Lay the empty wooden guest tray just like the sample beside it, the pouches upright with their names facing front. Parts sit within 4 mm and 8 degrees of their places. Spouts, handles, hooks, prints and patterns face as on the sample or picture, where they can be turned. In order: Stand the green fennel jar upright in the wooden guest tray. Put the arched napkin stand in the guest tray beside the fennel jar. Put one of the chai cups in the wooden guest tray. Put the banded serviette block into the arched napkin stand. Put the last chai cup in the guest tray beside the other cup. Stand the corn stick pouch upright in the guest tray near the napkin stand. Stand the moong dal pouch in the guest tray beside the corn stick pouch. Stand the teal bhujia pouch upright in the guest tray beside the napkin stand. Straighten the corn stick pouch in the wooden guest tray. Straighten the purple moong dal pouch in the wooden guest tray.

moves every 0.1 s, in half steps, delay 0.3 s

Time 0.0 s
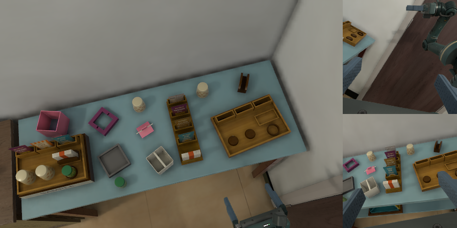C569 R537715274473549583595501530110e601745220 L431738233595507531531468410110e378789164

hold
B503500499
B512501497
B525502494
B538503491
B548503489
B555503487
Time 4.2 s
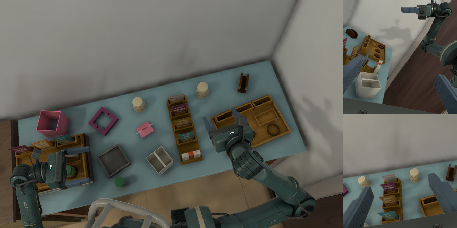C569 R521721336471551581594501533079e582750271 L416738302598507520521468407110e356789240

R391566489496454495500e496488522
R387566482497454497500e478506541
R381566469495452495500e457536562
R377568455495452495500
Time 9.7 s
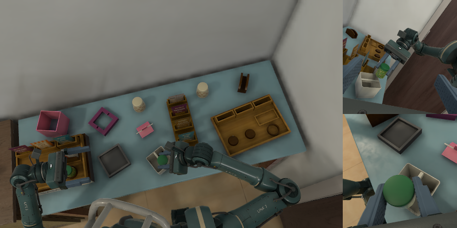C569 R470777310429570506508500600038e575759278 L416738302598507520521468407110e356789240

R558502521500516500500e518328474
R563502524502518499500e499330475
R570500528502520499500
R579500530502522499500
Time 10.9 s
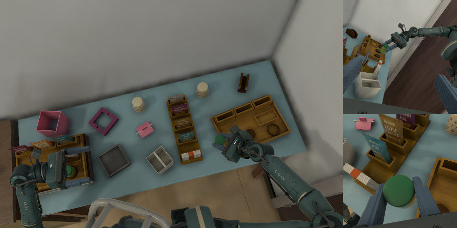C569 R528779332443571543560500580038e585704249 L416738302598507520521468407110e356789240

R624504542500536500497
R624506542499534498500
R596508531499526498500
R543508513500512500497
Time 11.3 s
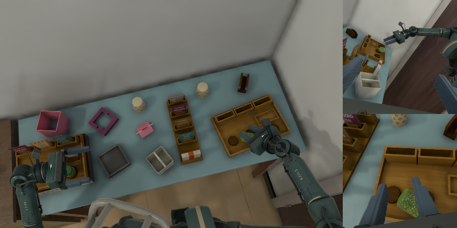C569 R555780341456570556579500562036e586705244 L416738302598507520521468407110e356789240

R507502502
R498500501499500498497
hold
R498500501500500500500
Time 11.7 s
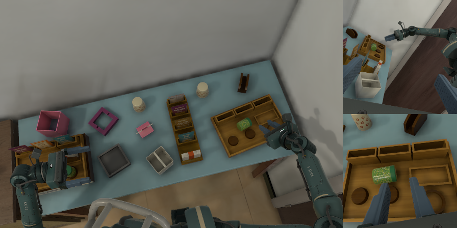C569 R571781346465570562587500549030e586707246 L417738302598507520521468407110e356789240

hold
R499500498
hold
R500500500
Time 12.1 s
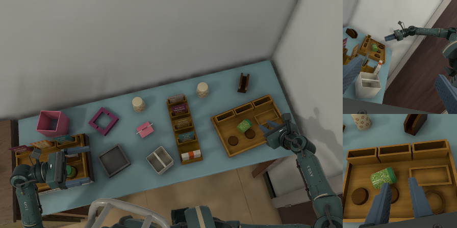C569 R571781346465571561587500549027e586707246 L416738302598507520521468407110e356789240

R500500500500500500524
R501502502496504499500
R499502502491512498500
R497506505484524494500e485460529
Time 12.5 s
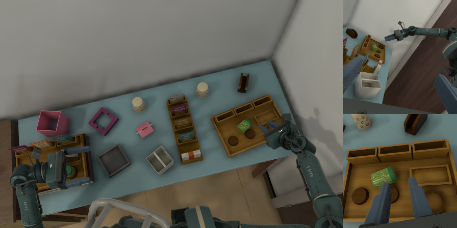C569 R571781346465571562587500549029e586707246 L416738302598507520521468407110e356789240

R496508509475534492500e476444548
R495508512469540494500e466438566
R493508512465544495500e458440574
R491510511463548496500e456454579
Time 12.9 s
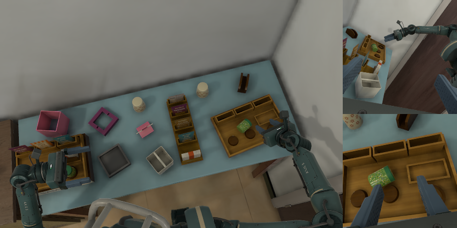C569 R570782347475577558593501538051e585702249 L417738302598507520521468407110e356789240

R491510511462552496500e452464582
R488510510461552501500e450476582
R486508508462552504500e455490577
R484508509463552508500
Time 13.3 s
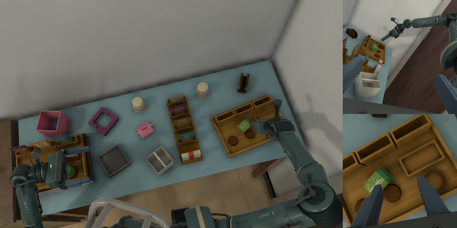C569 R569784349495591541600503505051e576690265 L416738302598507520521468407110e356789240

R482508509464550514500
R480508510466550518500
R480506510466550520500
R480504510468548519500
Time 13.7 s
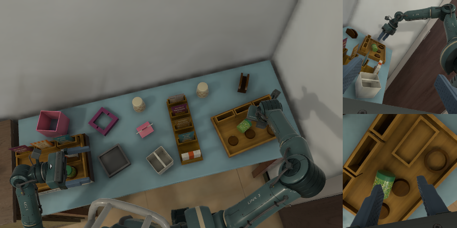C569 R566786351502599513594502466051e567688281 L416738302598507520521468407110e355789240

R480504510472544518500
R483502507480534516500
R489502505487522512500
R494500502493512506500
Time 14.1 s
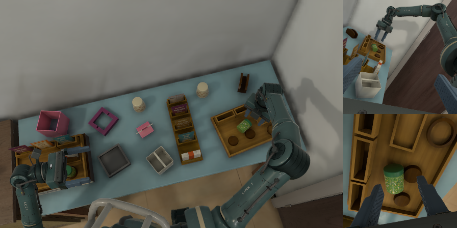C569 R561787354488599489575502433051e562695293 L416738302598507520521468407110e356789240

hold
R500500500500500500500
hold
R502500501500500500497
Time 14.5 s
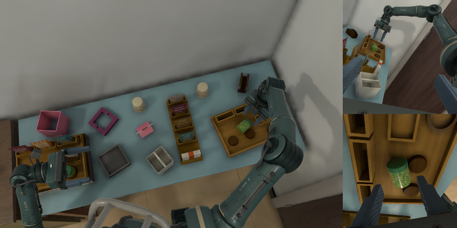C569 R559787354479596483564500423051e561700298 L416738302598507520521468407110e356789240

R500506500500498500500
R498516499
R498532499500498500497
R498546499500498500500
R498550501500498500500
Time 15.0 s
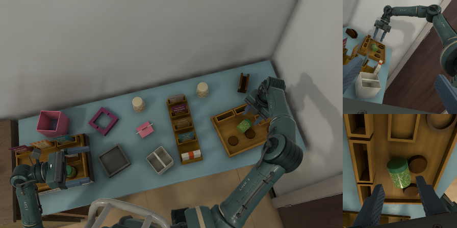C569 R559788355479596482564500423048e560700298 L416738302598507520521468407110e356789240

R500548500
R500540500
R500528500
R500514500500500500500
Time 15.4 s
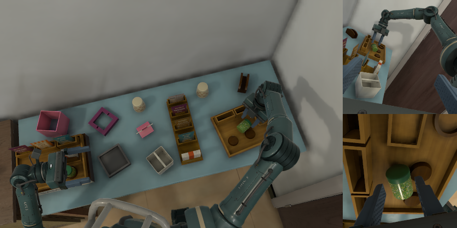C569 R558795354479596482565500424045e560705301 L416738302598507520521468407110e356789240

R500506500
hold
R500500500500500500497
hold
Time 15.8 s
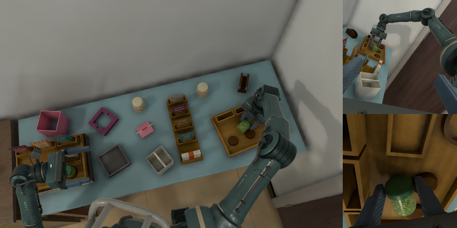C569 R558803354479596482565500424045e560709303 L416738302598507520521468407110e356789240

R500498500500500500497
hold
R500500500500500500497
hold
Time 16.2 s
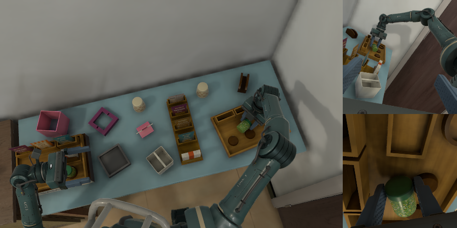C569 R558803354479596482566500424042e560709303 L416738302598507520521468407110e356789240

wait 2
R500486500
R502470499502498499500
R508446500507494496500
R516434498516486489500
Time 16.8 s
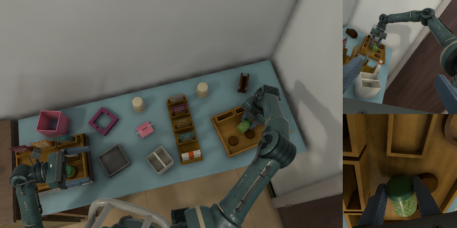C569 R558803354479596482566500424039e560709303 L416738302598507520521468407110e356789240

R526448497530474481500
R538476496541464474500
R543496496546460471500
R541504497546460472500
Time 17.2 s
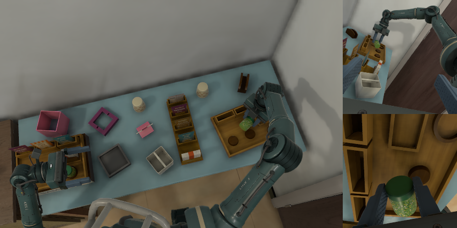C569 R560793354483598487569502428039e561701298 L416738302598507520521468407110e356789240

R539506497549460476500
R537506500552460479500
R533504499554460485500
R531502498553460489500
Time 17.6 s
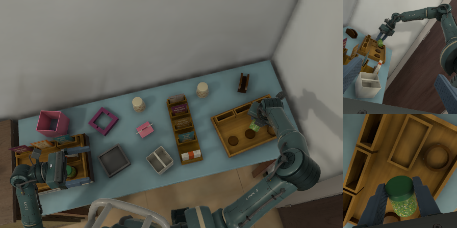C569 R569790353503598518588506452039e566690285 L416738302598507520521468407110e356789240

R532500497554460493500
R532500497557460494500
R527502494557460496500e548560457
R524500491555460497500
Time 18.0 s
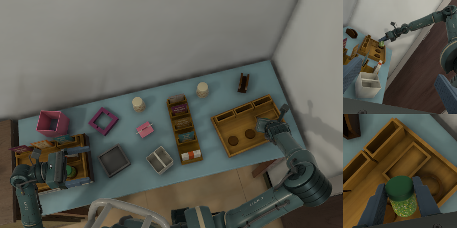C569 R576791353503583556598508483039e570687275 L416738302598507520521468407110e356789240

R522498490552462500500
R520498490546466502500
R514498492534474501500
R507498494521484500500
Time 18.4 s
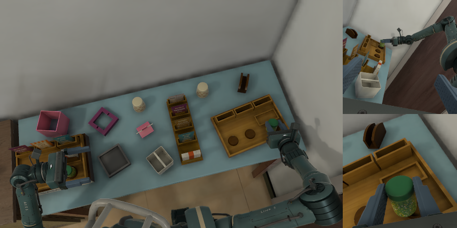C569 R582791352483553583599505516039e581700266 L416738302598507520521468407110e356789240

R501496498511494501500
R502498499
hold
R501500502500500500500
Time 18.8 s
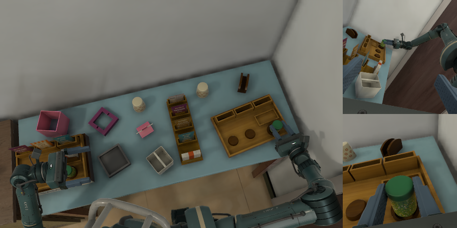C569 R586791350466530589593499536039e585711265 L416738302598507520521468407110e356789240

hold
hold
R500502500
R498504501
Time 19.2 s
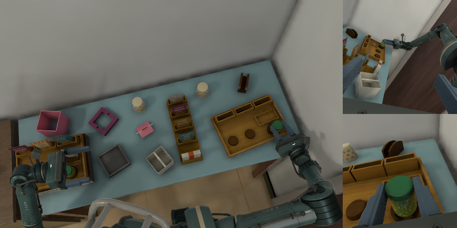C569 R586791350465528589593499537039e585712265 L416738302598507520521468407110e356789240

R496506501501500502500
R496506501
R498508501
R500510500
